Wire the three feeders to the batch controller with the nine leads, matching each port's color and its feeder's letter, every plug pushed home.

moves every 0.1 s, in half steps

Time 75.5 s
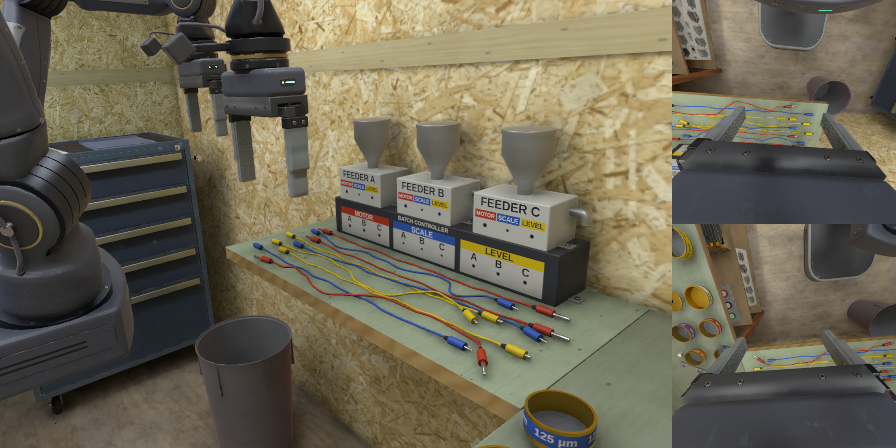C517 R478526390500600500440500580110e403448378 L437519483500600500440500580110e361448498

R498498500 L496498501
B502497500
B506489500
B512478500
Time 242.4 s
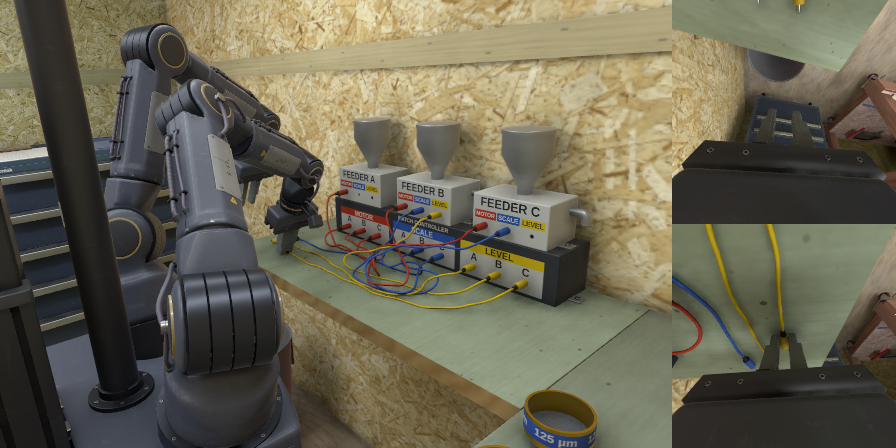C517 R463593520473590533423500436012e444508438 L435572558469591529432500427022e417481483

hold
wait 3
R499480496 L511494492500500500508
R504458491500502500500 L522490487
R517428482500506500500 L529486484
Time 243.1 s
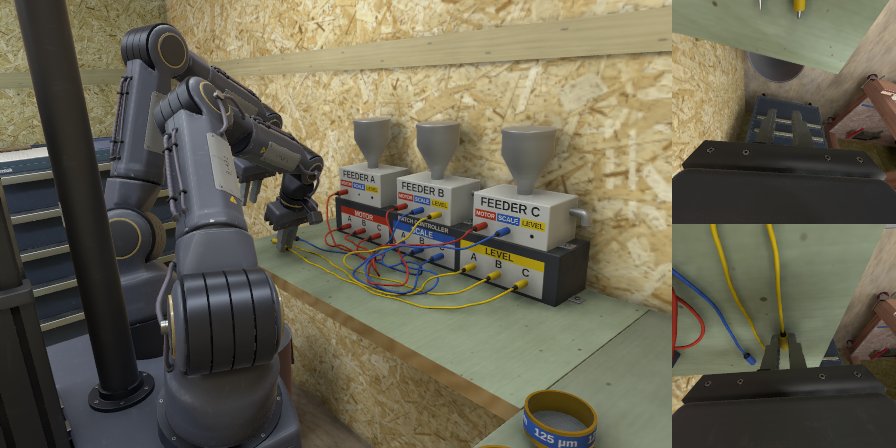C517 R463589520473590533423500436012e444506437 L437572558469591529432500427022e417481483

R533412469500510500500 L529488482500502500500
R548406454500518500500 L529488480
R558416444500526500500 L529488482502504500500
R570436433500532500500 L529488482
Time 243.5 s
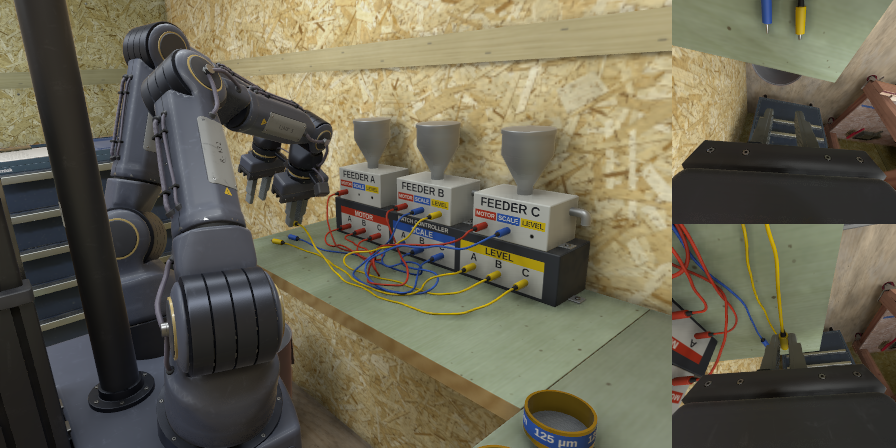C517 R472572512477590536416500446012e444497427 L443570554469591529431500428030e419481481

R579458425498536500500 L529488482500504500500
R586474420498540500500 L529488484500504500500
R586482422500540500500 L529488484500504500500
R588486419500540498500 L529488482500504500500
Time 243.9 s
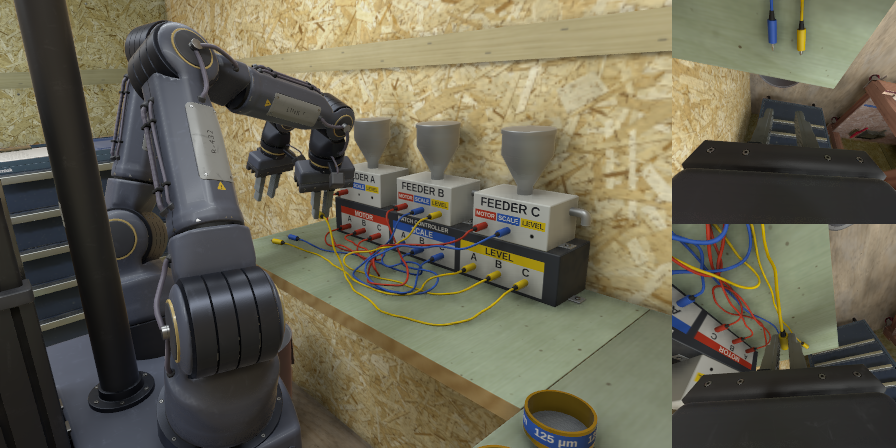C517 R489565496487590541404499471012e445489418 L449567551470590530429500430030e420481480

R590486417500540498500 L531488482
R590486417498540500500 L531488482500504500500
R588486417498538500500 L529490482
R588486417500540500500 L529492482500504500500
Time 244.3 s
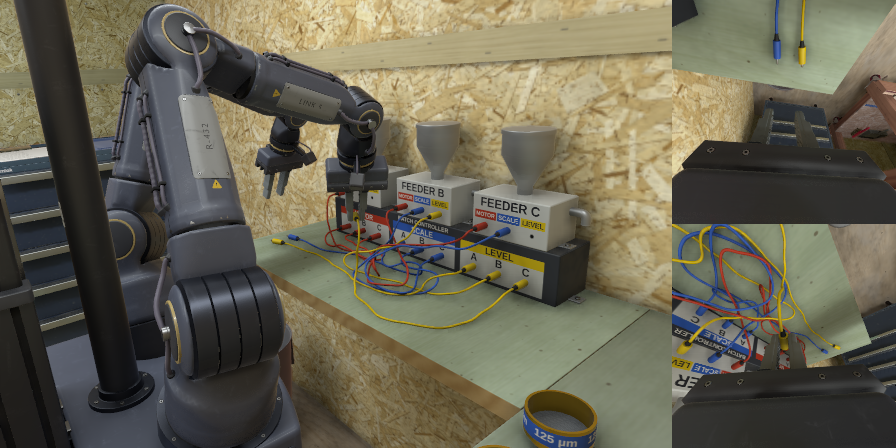C517 R507563480498591542400499498012e447485412 L456566548471591531427500432030e422481479

R589486415500540498500e508492490 L531494482
R589484415500540498500e512496498 L531498482500504500500
R588486417498540498500e516496501 L529504484
R587486415500540500500e523498502 L526510485502504498500
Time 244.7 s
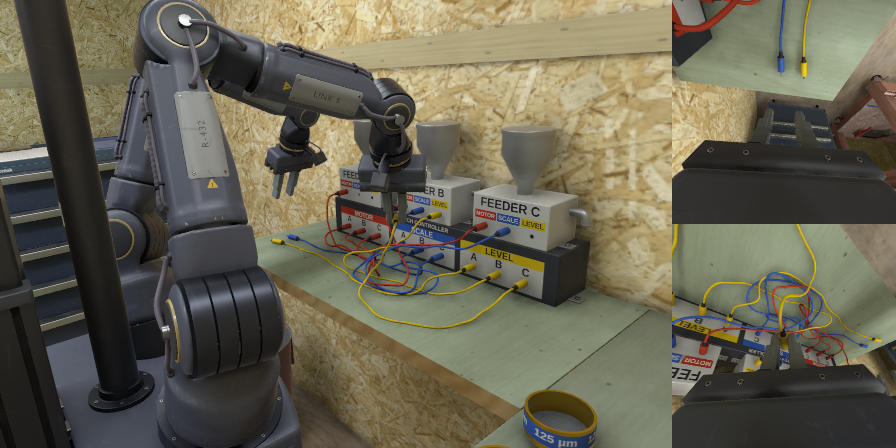C517 R525560463511591541404500527012e450484410 L462565545471591531425499433030e426481478

R587490415500540500500 L522518487502504498500
R587494415500540500500 L514526489500504500500
R591496415500540498500 L509530494500504500500
R592500421500540498500e547506521 L504532497500504500500
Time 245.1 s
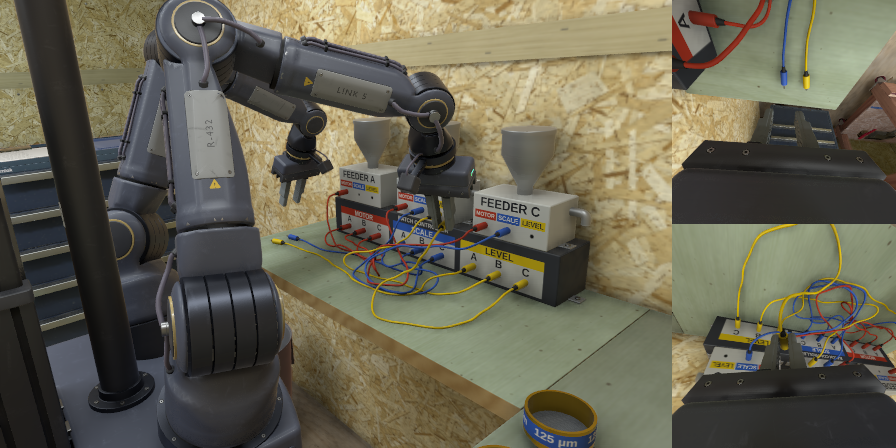C517 R544559446522591536415499553012e457483410 L466570543473591533424500436030e429482477

R594506428500540500500e557512531 L500534498500504500500
R590516460498536500500 L500532498
R585522487498532500500 L500532498500502500500
R568522513500526498500 L500534498500504500500
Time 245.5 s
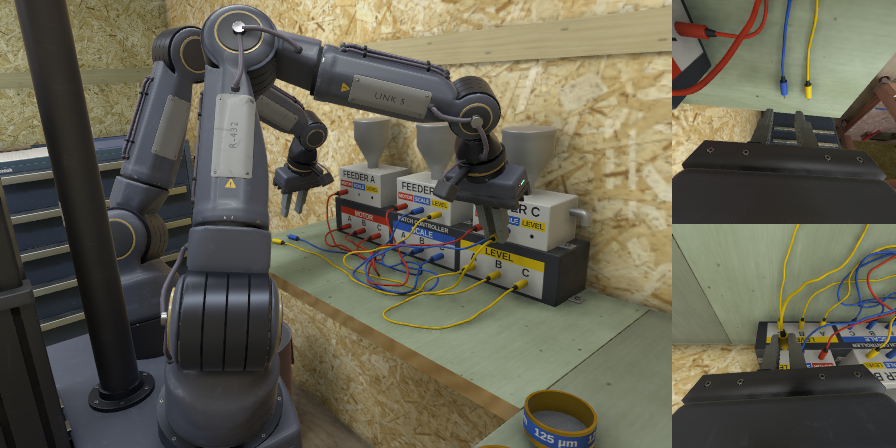C517 R562562437530591529431500573012e469487418 L466577543473590533422500437030e432484478

R552520524502520498500 L498534498
R536516529502510498500 L498530500
R529514525500504500500 L498528500
R517508515 L500516498
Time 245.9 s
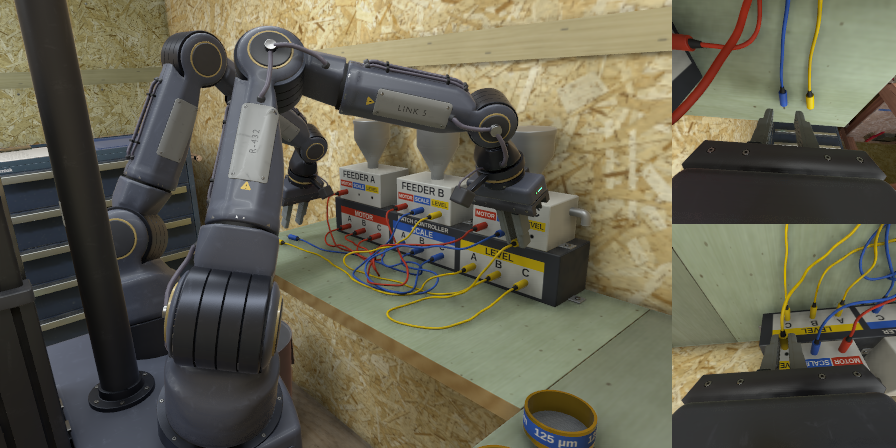C517 R572566442533591526439500579012e476493425 L466584543473590533421500438030e435485479

R505502505
hold
hold
hold
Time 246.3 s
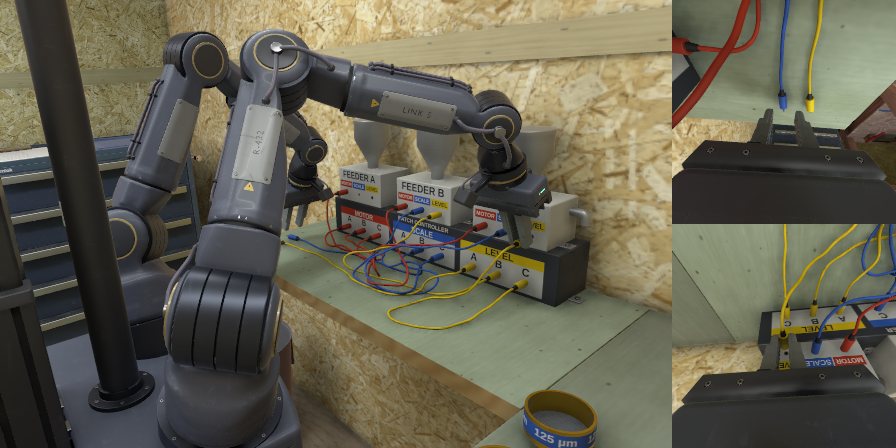C517 R573566443533591526439500579012e477493425 L466585543474591533421500438030e436485479

Re502494491
Re506486478
Re509482472
R502496500
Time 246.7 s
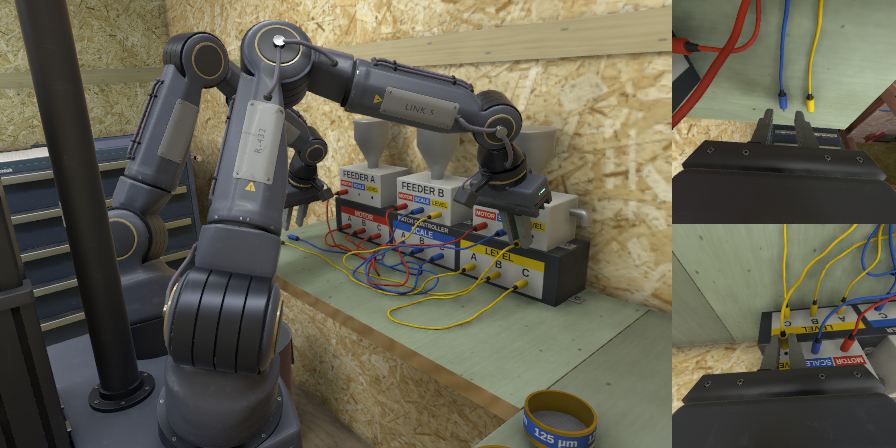C517 R573566443533591526439500579012e478491422 L466585543474591533421500438030e436486479

R505496503502500498500
R507496507e504510511
R507498507e503520526
R507498507e503520526
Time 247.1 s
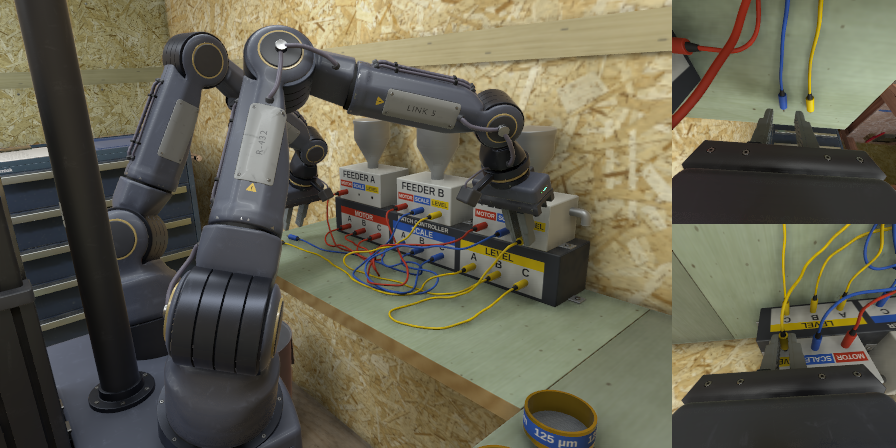C517 R574566444534590526439500579012e479492423 L466585543474591533421500438030e436486479

R505496505e503510516
Re501504506
R500496500502500498500
hold
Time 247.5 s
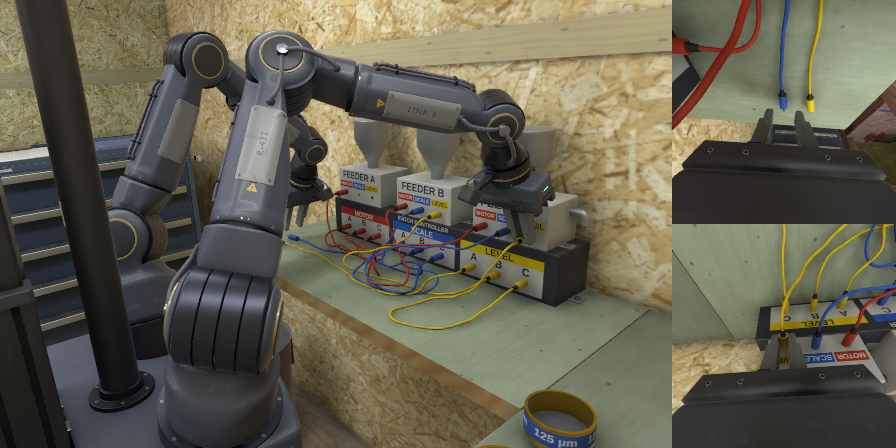C517 R575566445534590526439500579012e479494425 L466585543474591533421500438030e436486479

hold
L500506498
L500514498
L498512498
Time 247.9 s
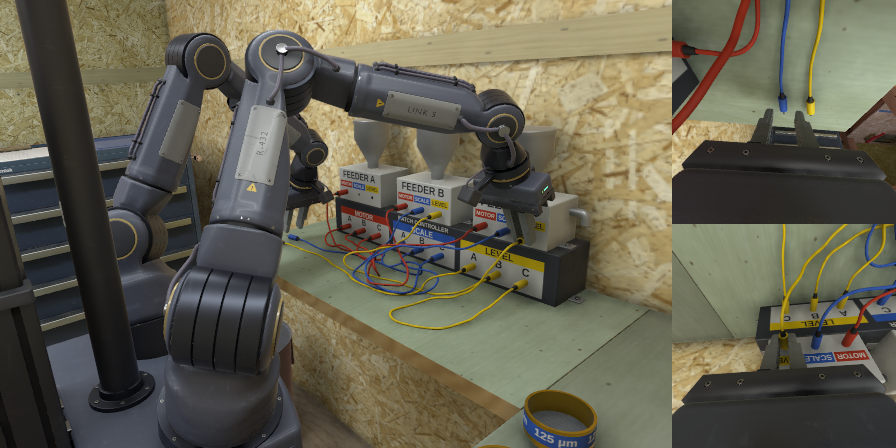C517 R575566445534590526439500579012e479494425 L466587543474590533421500438030e437486479

hold
hold
hold
R500498500493498493500 L498504498
R502498500485498487500 L498510498
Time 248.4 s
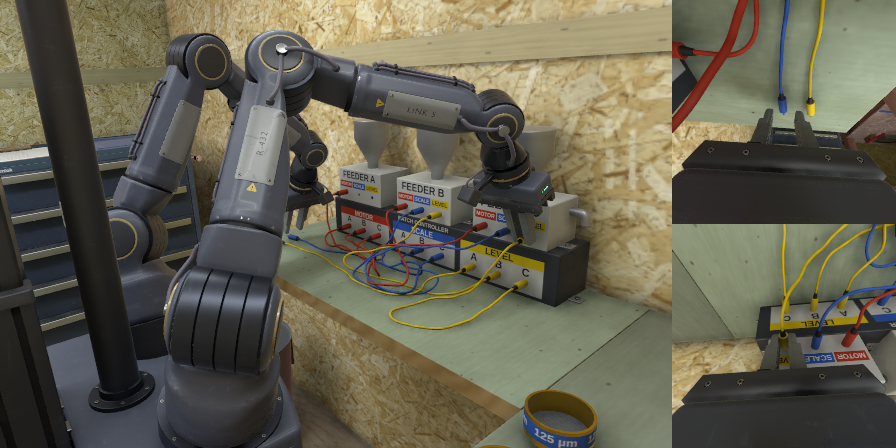C517 R575566445535590525438502579012e478494426 L466587543474590533421500438030e437486480

R502498502480500483500 L498514500500498498500
R505498503483500485500 L500514500
R512498508489500488500 L500514498
R517496513 L500514498
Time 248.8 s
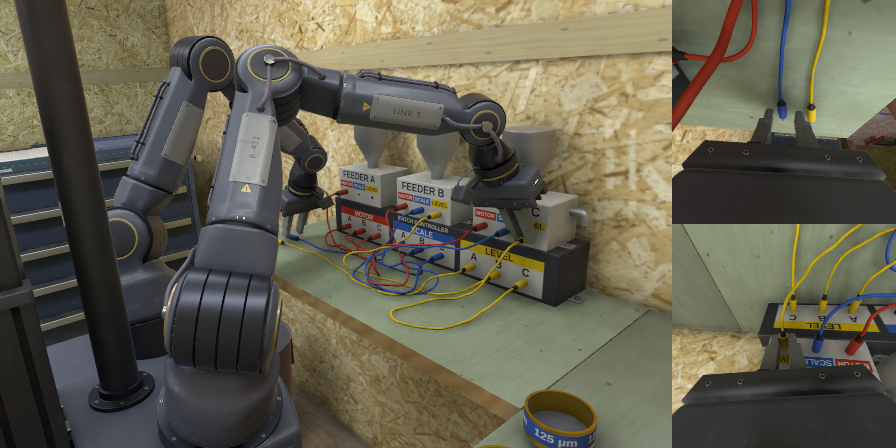C517 R576566445543589514439517578012e474498432 L466591543474591533422500438030e439487480

R514496511 L500514498
R512496508503498495500 L502514500
R507498505503498495500 L502510500
R504498501502500498511
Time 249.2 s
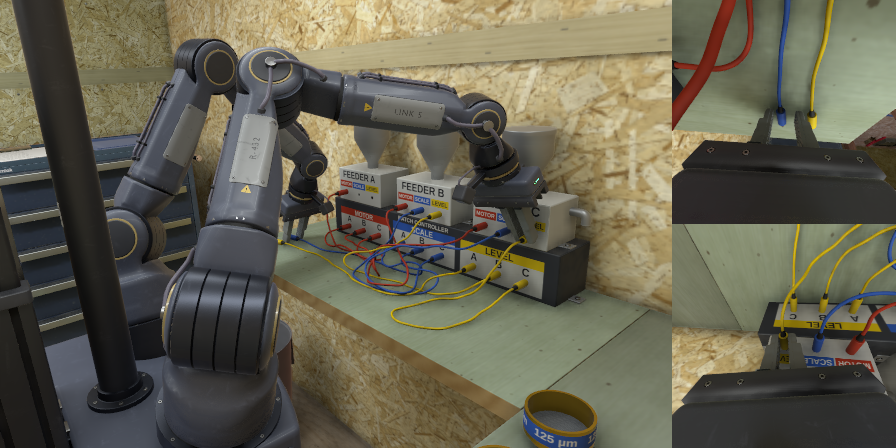C517 R576566445543589514439517577012e474498432 L466593543474591533422500438031e440488481

R502498502
hold
hold
hold
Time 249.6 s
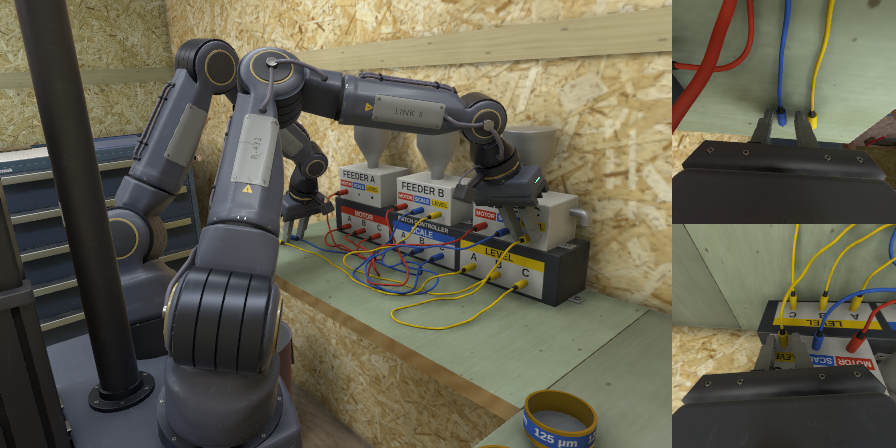C517 R577565446543589514439517578023e474499432 L466593543474591533422500437031e440488481

hold
hold
hold
L498500500502500500469
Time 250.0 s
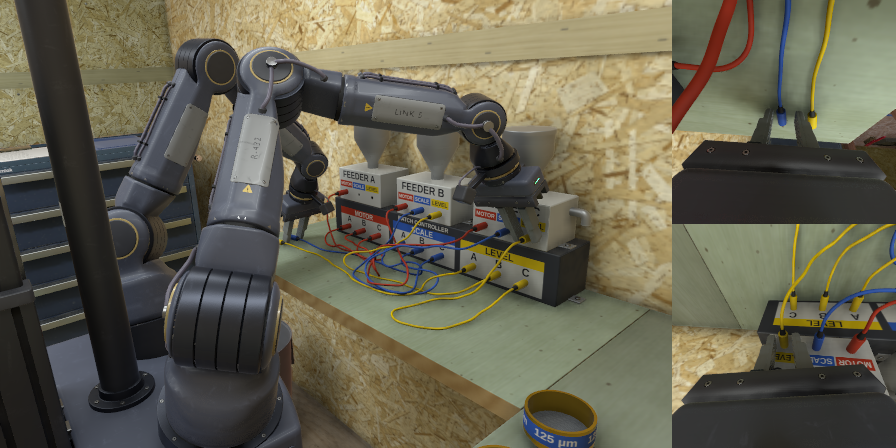C517 R577565446544589514439517578023e474498432 L466593543474591533422500437031e440488481

hold
hold
L498500498500500498500
hold
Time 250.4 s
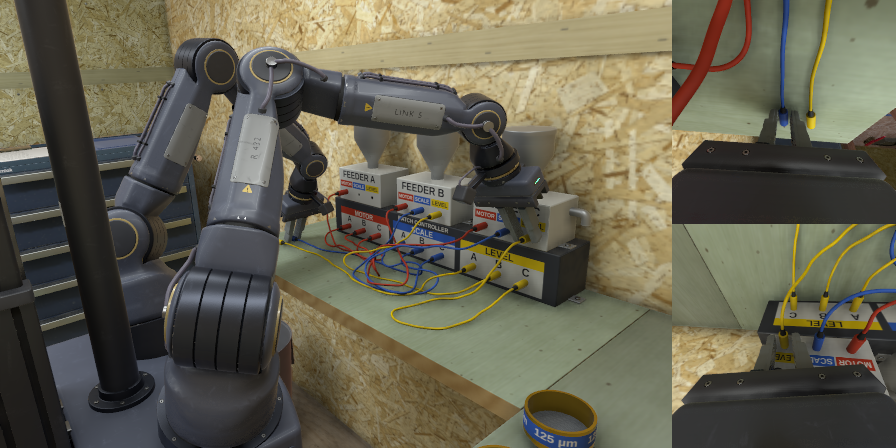C517 R576565446544589514439517578023e474498432 L466593543474591533422501437013e440488481

L502500502
hold
hold
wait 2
R490486492 L500484498
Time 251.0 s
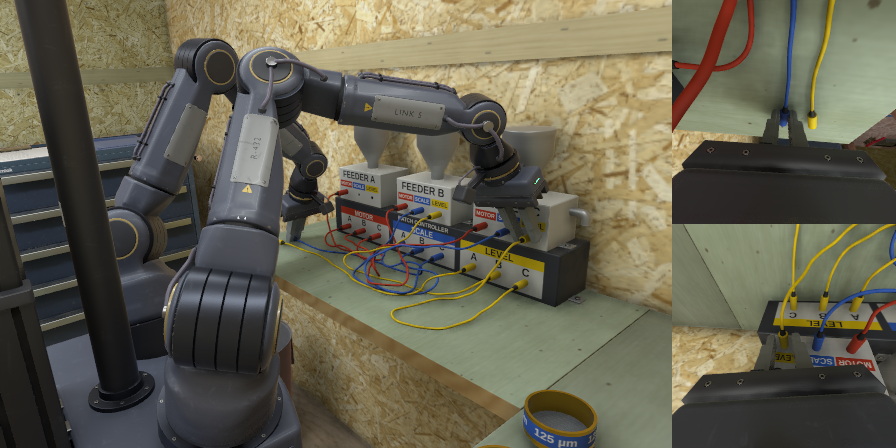C517 R576565446544589514439517578023e474498432 L466593543474591533422501437012e440488481

R480476483 L500466498500502500500
R472470481 L503452495500512500500
R468476484502500500500 L507448493500524500500
R467484488504500499500 L510448490500532500500
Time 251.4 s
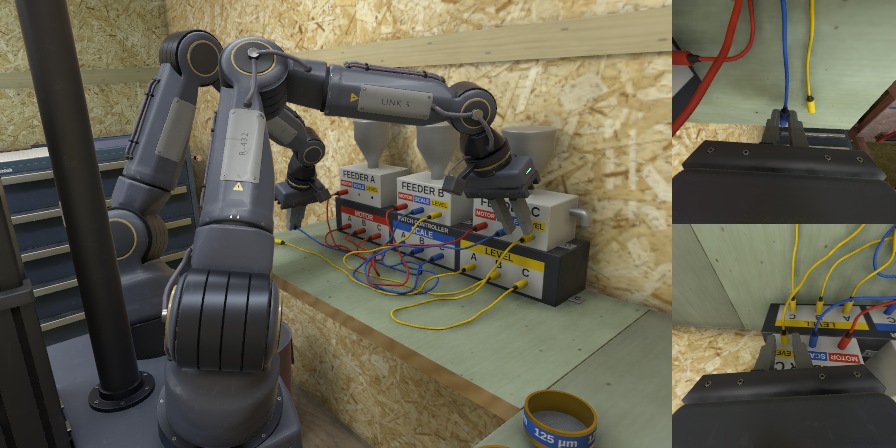C517 R571560443544589515439517578023e469495429 L467584542478591535416501446012e434485479

R465488487505500497500 L514448487500538500500
R463490489507500496500e462486485 L516450487502542500500
R464492491507500496500e466486482 L514454487502540500500
R476496494e484480471 L509470492500526500500
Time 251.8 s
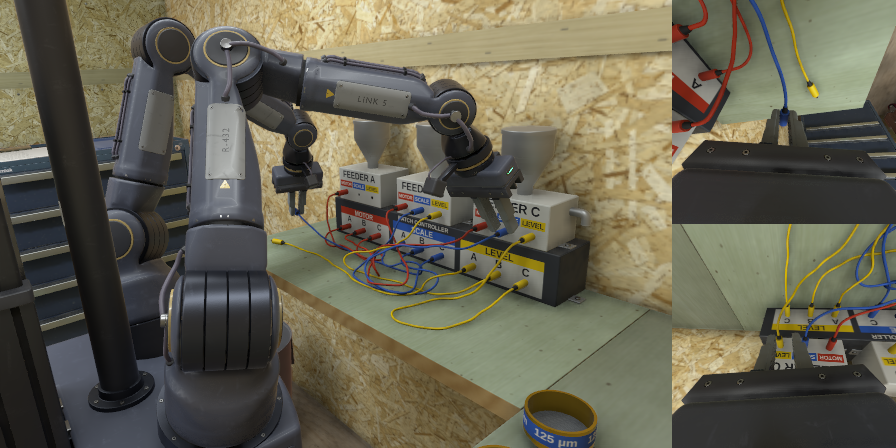C517 R564559441546587519440514578023e461492425 L470575540489591541404501471012e423480477

Re504472458
Re515470454
R498498498500498500537e515472454 L500498498
R487496496504498499500e505472452 L503482493500512500500
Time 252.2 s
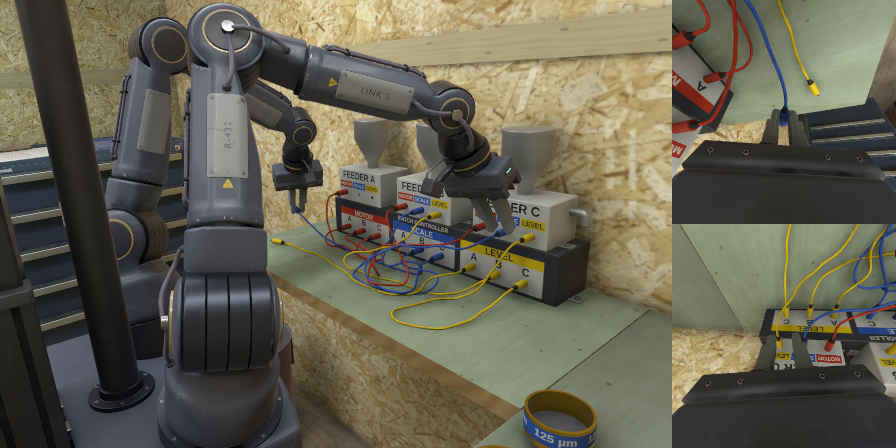C517 R563559441546587520439514578024e463486416 L471574539490591541404501474012e422480477

R473494495508500498500e487478456 L510464488500530500500
R462492495508500498500 L513454485500540500500
R460492496507500496500 L517452482500542500500
R462492495507500496500 L522454479502540500500
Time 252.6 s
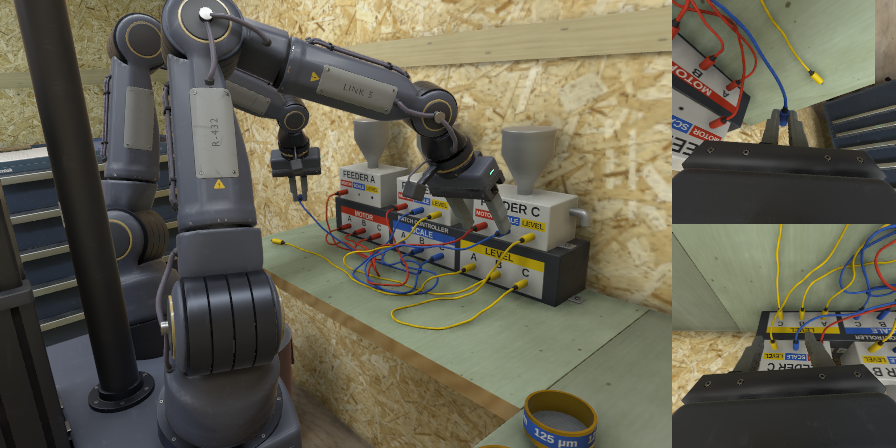C517 R556558440547585525439511579060e458482408 L474565536501591542400501501012e412479477

R463492497510500498500 L526458475502542500500
R463492497510500498500 L528468468500542500500
R463492499509500496500 L531478463500540500500
R461492500507498496500 L537488462500542500500
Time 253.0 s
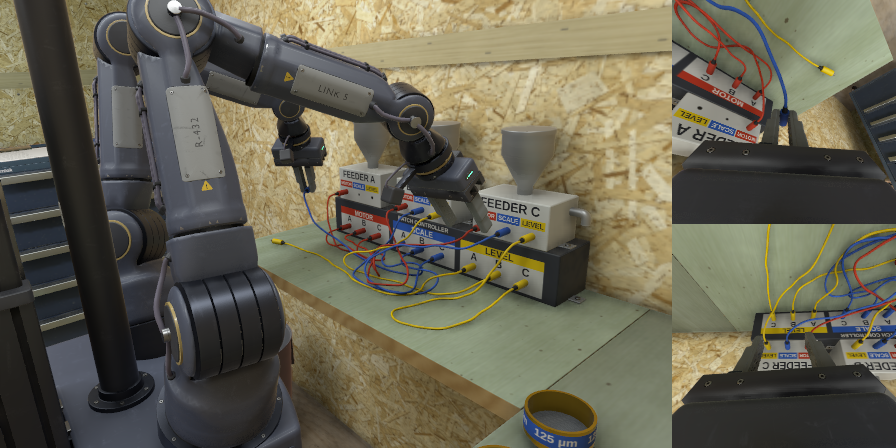C517 R549556440549582530439507579060e451480402 L480559530513591540405500530012e406478477

R461492500508498498500 L540498464500542500500
R461492500508500498500 L543506471500540500500
R462492501510500498500 L549510480500542500500
R462492501509500496500 L548514497500542500500
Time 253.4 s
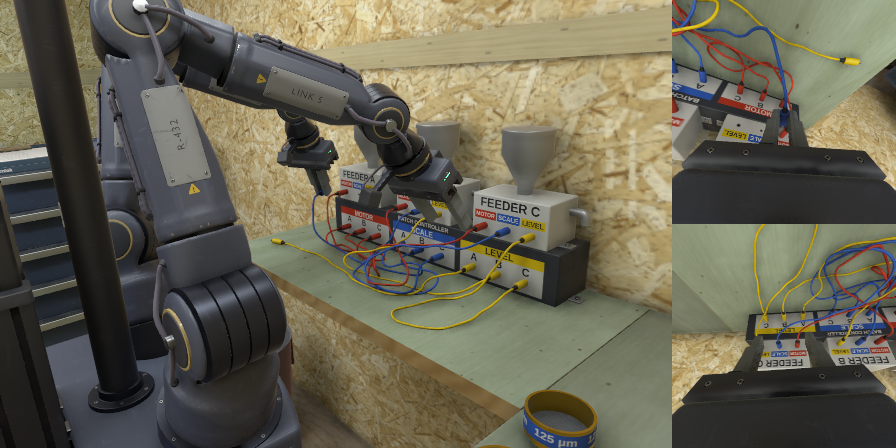C517 R541555441550579536439503579060e444480395 L490561525524591535418500557012e407478478

R464492501507500496500 L545516511500540498500
R462492501505500497500 L543516520500538498500
R462492501506500499500e471502469 L540516525500536498500
R464492501e476502470 L535516524500526500500
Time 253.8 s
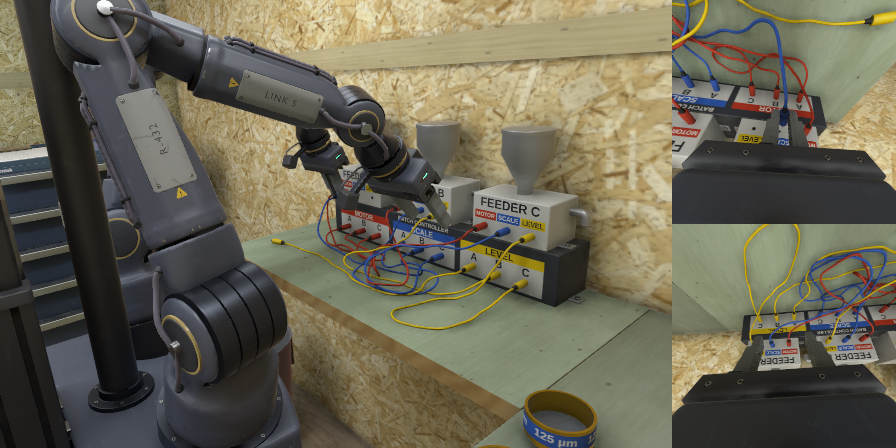C517 R533553441551576539439500579060e437481390 L498564530533591526436501576012e413480482

R467492500e477504474 L531514520502514500500
R477496498 L521508512
hold
R498498498 L500498500500500500500
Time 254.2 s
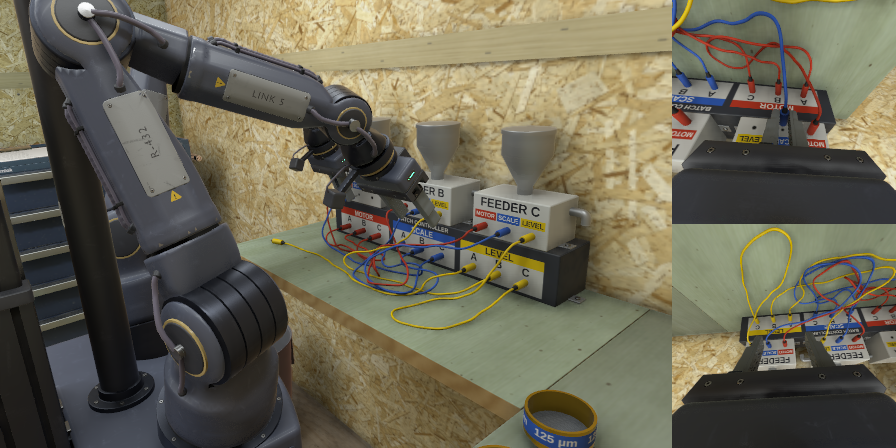C517 R530552441551576539439500579060e433482386 L502566532534591526438500579012e418482484

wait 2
L502496500
L503496504
L505496505
L507498507
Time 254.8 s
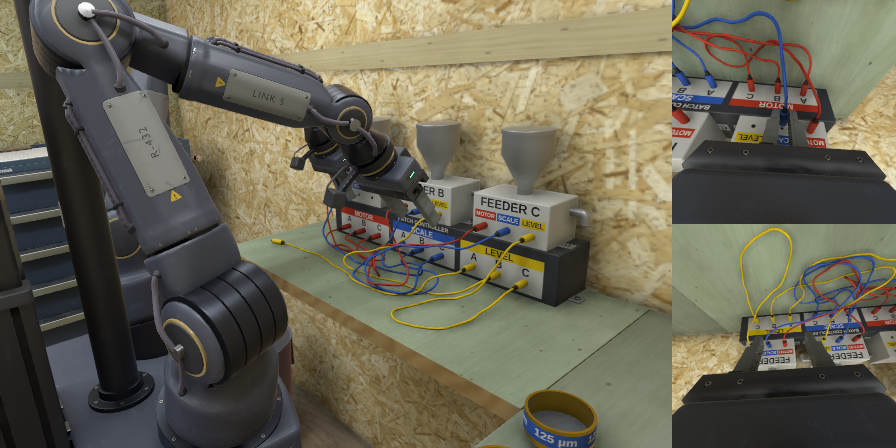C517 R530552441551576539439500579060e433482386 L503566533533591526438500579012e419482485

L509498506
L509498506
L512496508502500498500
L516496511
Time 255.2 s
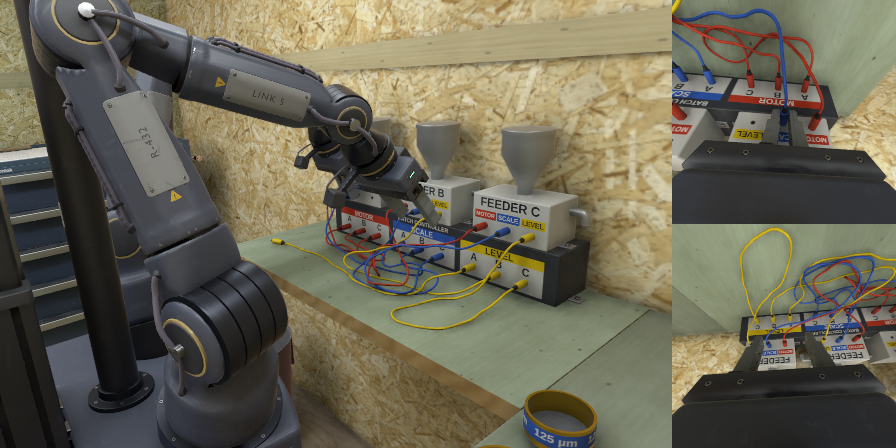C517 R530552441551576539439500579060e433482386 L505566535533591526439500579012e421483486

L517496513504500497500
L514496511503500495500
L512496510
hold
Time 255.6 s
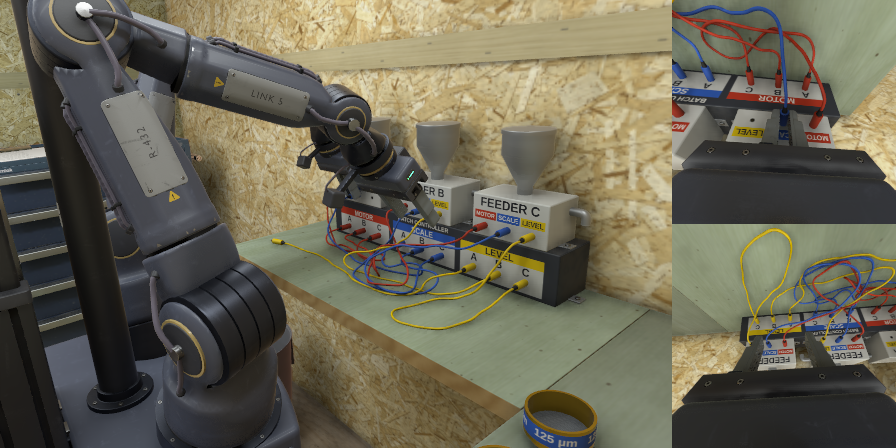C517 R529552441551576539439500579060e433482386 L506566535534591525438501579012e422484486

L507496507504500497500
L503498504504500497510
R500500500 L502498502
hold
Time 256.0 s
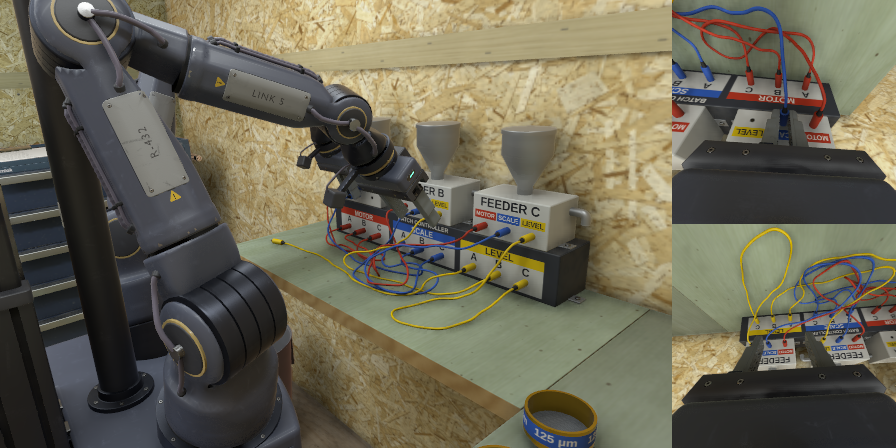C517 R530552441551576539439500579060e433482386 L506566535534591526438500579012e422483486

hold
hold
hold
hold
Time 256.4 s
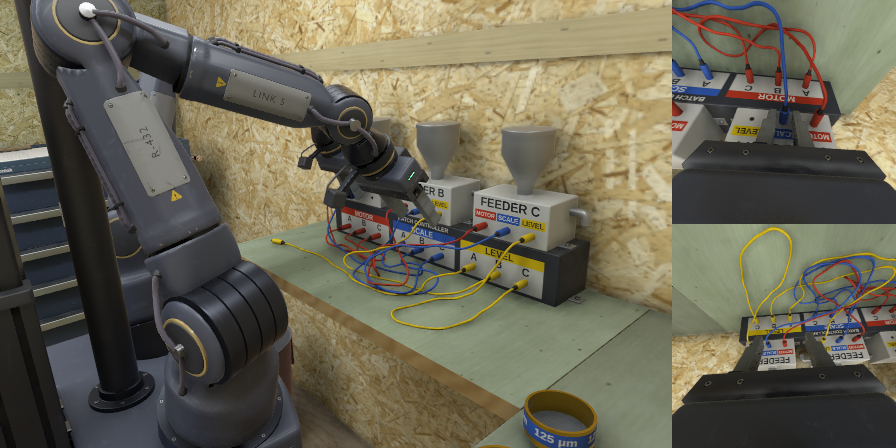C517 R530553441551577539439500579060e433482386 L507566536534590526438500579022e422483486

hold
hold
L490484492
L478472484
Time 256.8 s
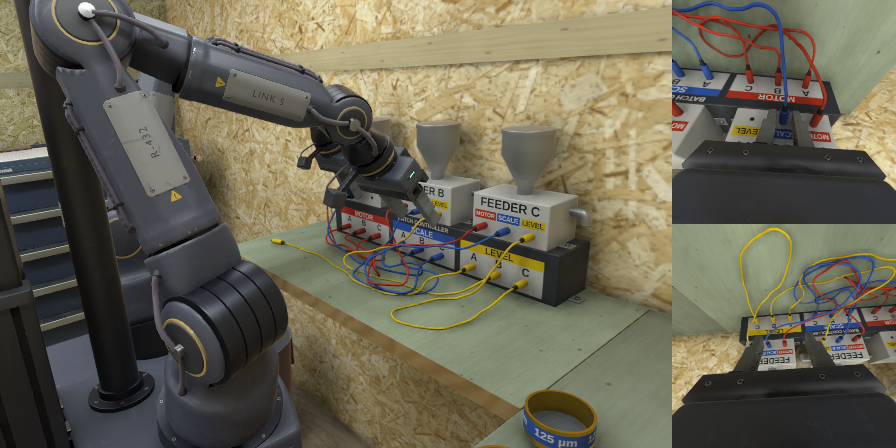C517 R530553441551576539439500579060e433482386 L506565535534590527439500579022e421483486

L468468482500492500500
L460476483498482500500
L457482488498470500500
L451488489500462500500
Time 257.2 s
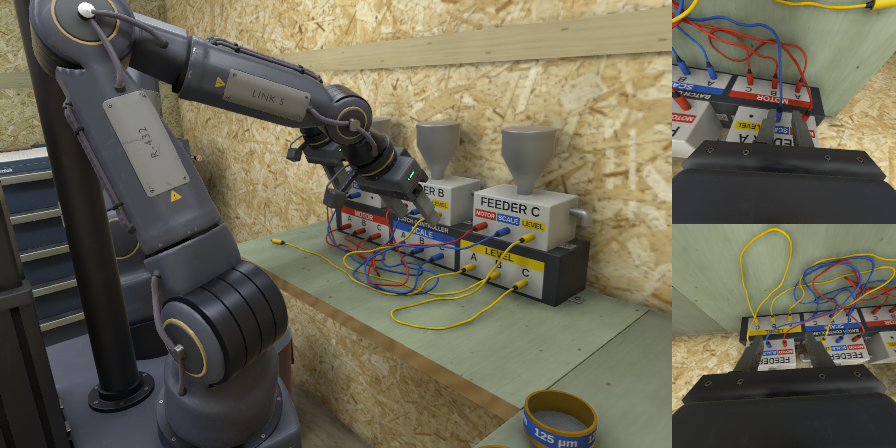C517 R530553441551576539439500579060e433482386 L498560532531590530430501571022e414480482

L449490492500458502500
L448492494500458502500
L448492496500458500500
L449494498500458500500
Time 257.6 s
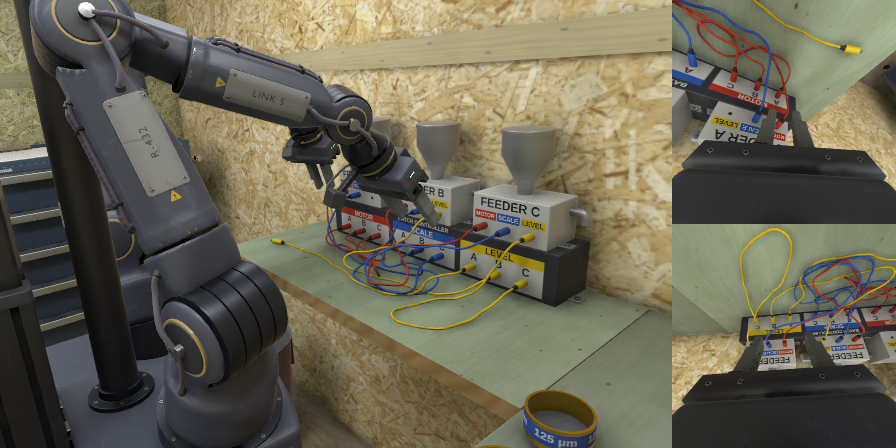C517 R530553441551576539439500579060e433482386 L488558531521590538412501547022e409479478

L447494500500458500500
L448498504500460500500
L447500509500458500500
L449504510498458500500
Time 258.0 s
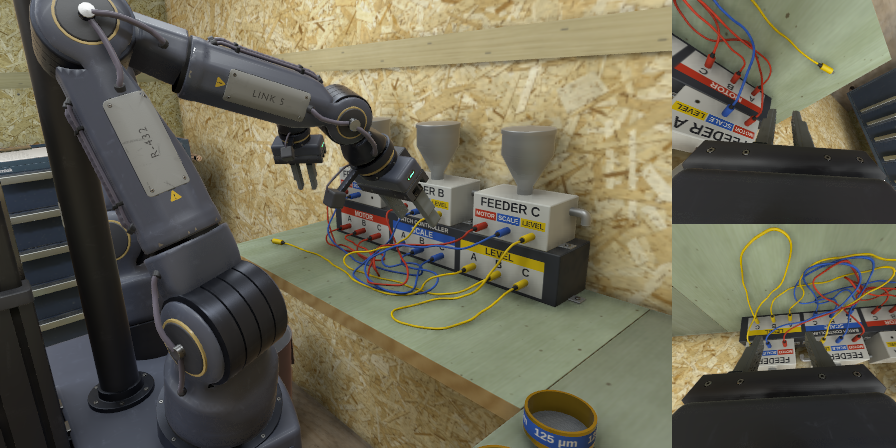C517 R530552441551576539439500579060e433482386 L477558533509590542402501520022e405478477

L451510512498458500500
L451516512500458502500
L453520511500458502500
L457524509500458500500
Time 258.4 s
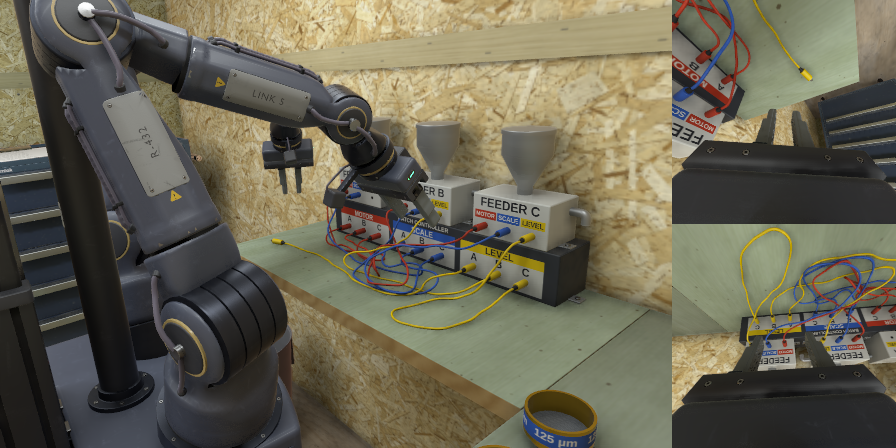C517 R530552441551576539439500579060e433482386 L468561535496591542401500490022e406478476

L461528508500460500500
L463532507500458500500
L468538504500458500500
L474542503500458500500
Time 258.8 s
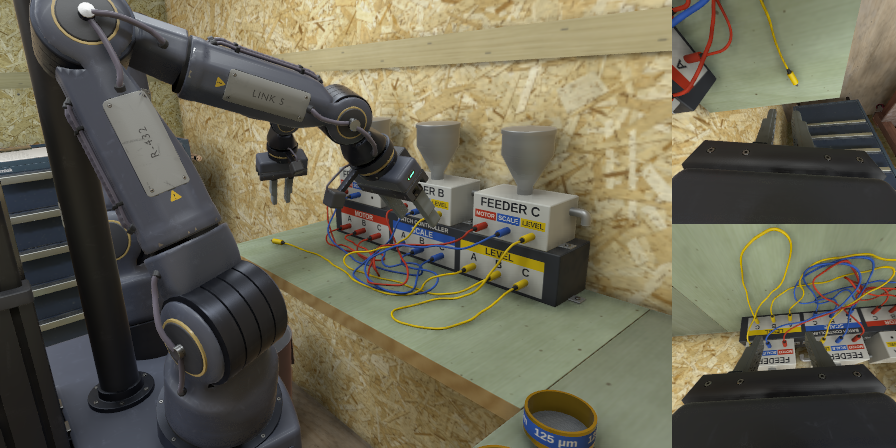C517 R530552441551576539439500579060e433482386 L460568537484591539408501461022e411478476

L484544499500460500500
L489544498500458500500e565510497
L493546495500460500500
L495544495500464500500
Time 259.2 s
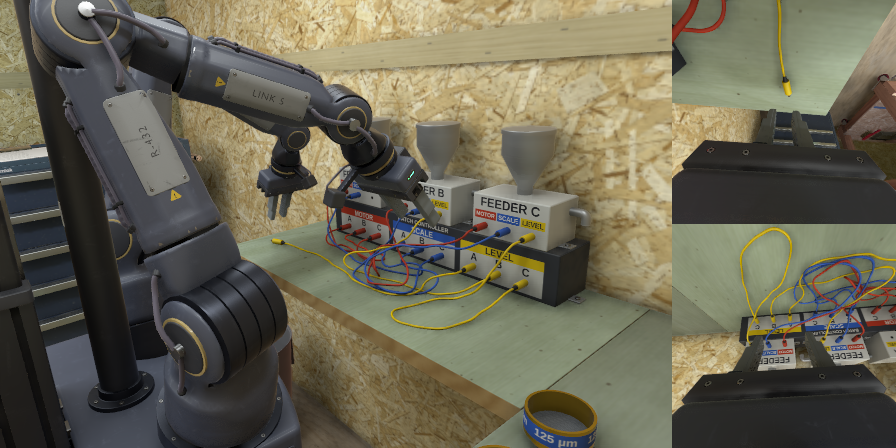C517 R530552441551576539439500579060e433481386 L458578537473591533423500436022e424480476

L495542497500474500500
L498536498500486500500
L500522498500494500500
hold
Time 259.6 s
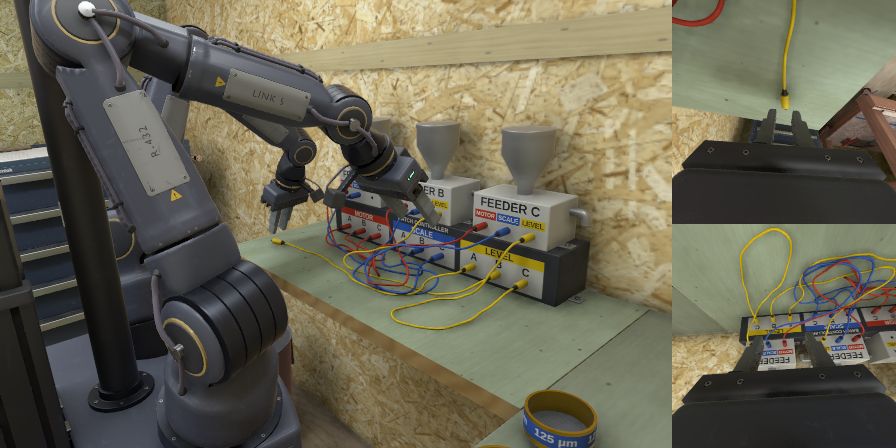C517 R530553441551576539439500579060e433481386 L457585537469591529432500426022e431483478

hold
hold
L499506496
L499514496
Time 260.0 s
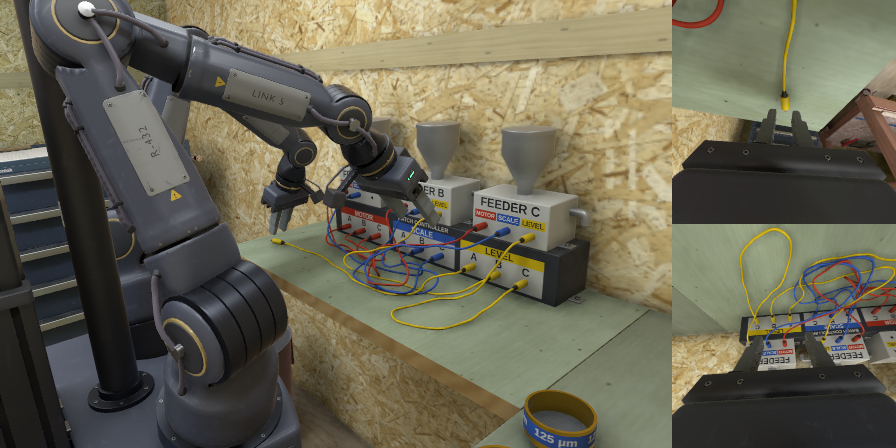C517 R530552441551576539439500579060e433481386 L457586536469591529432500426022e432483478

L499518496
L500518498
L500518498
L500518498500500498500
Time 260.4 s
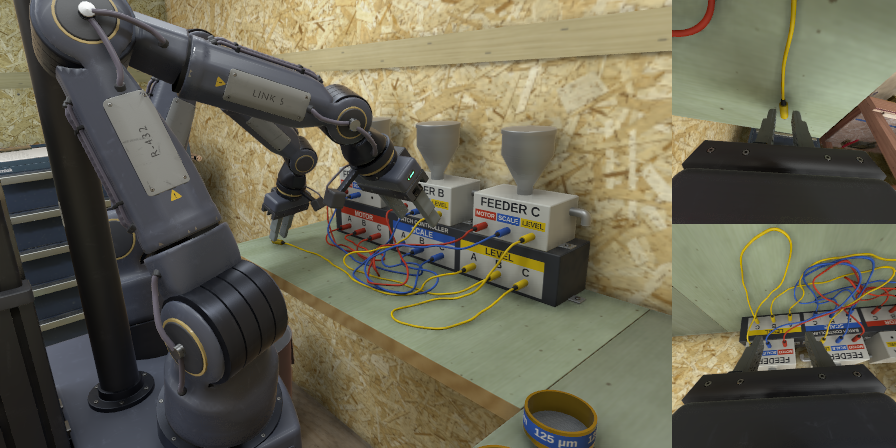C517 R530552441551576539439500579060e433481386 L457590536469591529432500426022e434484478

L500518498
L500518498
L500512498
hold
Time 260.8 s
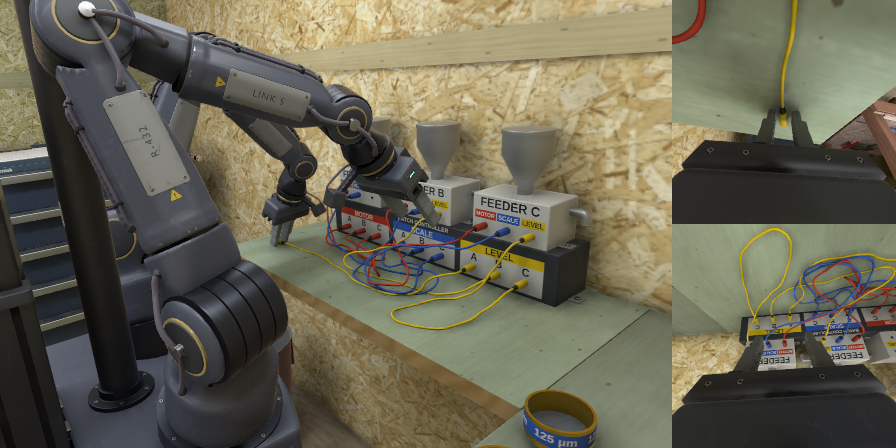C517 R530552441551576539439500579060e433481386 L457593536469591528432500426022e436486479

hold
L500500498500500500478
hold
hold
hold
